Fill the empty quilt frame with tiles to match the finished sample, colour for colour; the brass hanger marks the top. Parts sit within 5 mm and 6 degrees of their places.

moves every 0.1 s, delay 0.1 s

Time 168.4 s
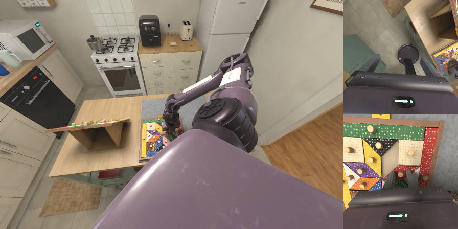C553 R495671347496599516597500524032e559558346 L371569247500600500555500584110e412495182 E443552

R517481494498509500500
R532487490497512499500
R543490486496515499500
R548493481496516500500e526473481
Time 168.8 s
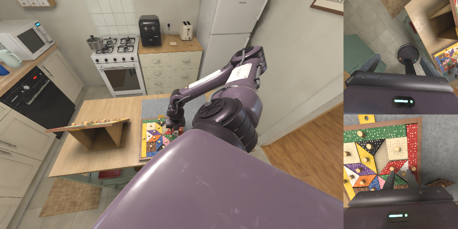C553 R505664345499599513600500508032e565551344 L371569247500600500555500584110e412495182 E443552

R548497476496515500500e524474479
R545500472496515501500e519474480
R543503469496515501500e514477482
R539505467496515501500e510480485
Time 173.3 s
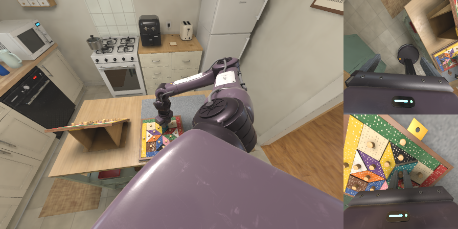C553 R486669354500600500572500569013e552563349 L371569247500600500555500584110e412495182 E443552

R501506498
R501505498
R500503499
R500501499
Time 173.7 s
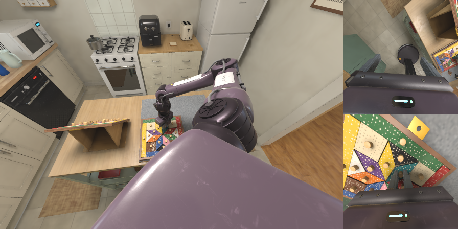C553 R487671354500600500572500569013e551564349 L371569247500600500555500584110e412495182 E443552

hold
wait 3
R500499499500500500519
hold
hold
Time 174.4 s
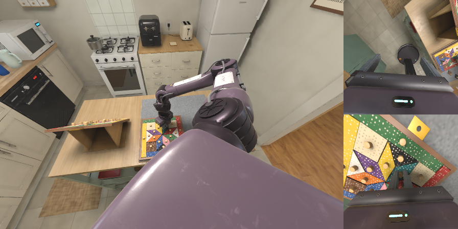C553 R486672354500600500572501569013e551564349 L371569247500600500555500584110e412495182 E443552

hold
hold
hold
hold
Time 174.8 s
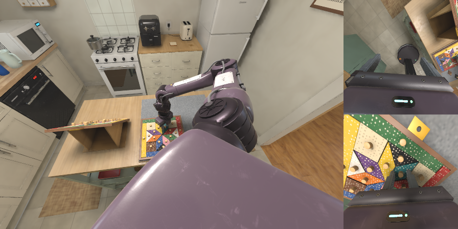C553 R486672354500600500572501569032e551564349 L371569247500600500555500584110e412495182 E443552

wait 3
R501487498500505500500
R500473498500510500540
R497464498500513500540
R494459497500514500540
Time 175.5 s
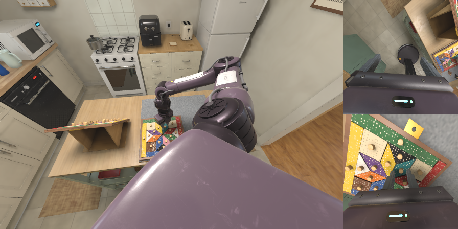C553 R486664354499600500579501562032e552562349 L371569247500600500555500584110e412495182 E443552

R492457497500515499540
R490458496500515499540
R491465497500513499540
R493472497500511500540
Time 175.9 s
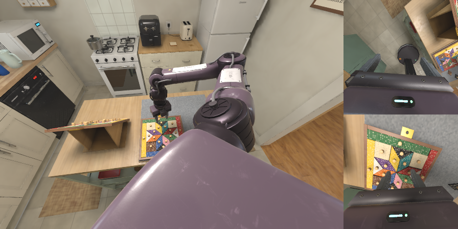C553 R482646353499600500590500543061e553558349 L371569247500600500555500584110e412495182 E443552

R494476497500509500540e493492504
R496478497500507500527e492486505
R496480498500507500500e493485504
R498487498e494490503 Le497500503
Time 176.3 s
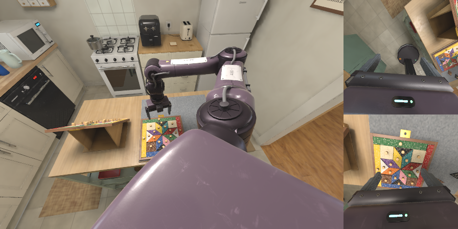C553 R480636353499600500595500530110e552555350 L371569247500600500555500584110e412495182 E443552

hold
R500499499500500500500
hold
hold
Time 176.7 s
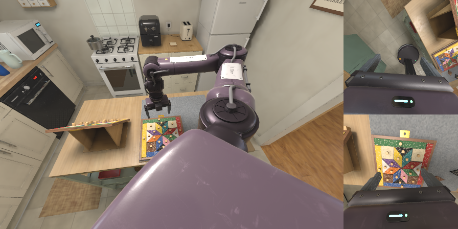C553 R479635353500600500596500528110e551553350 L371570247500600500555500584110e412496182 E443552

R501499498
hold
hold
hold
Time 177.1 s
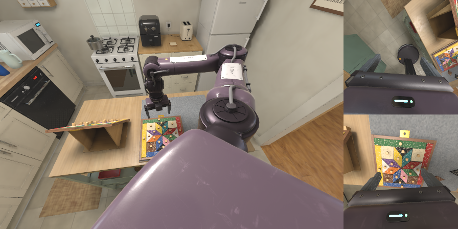C553 R479635353500600500596500528110e551553350 L371570247500600500555500584110e412496182 E443552

hold
hold
hold
hold
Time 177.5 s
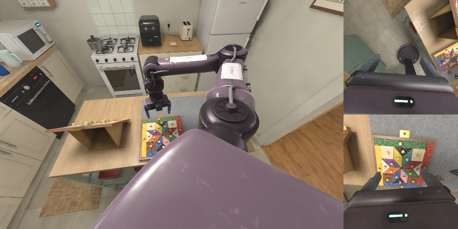C553 R479635353500600500596500528110e551553350 L371570247500600500555500584110e412496182 E443552

done
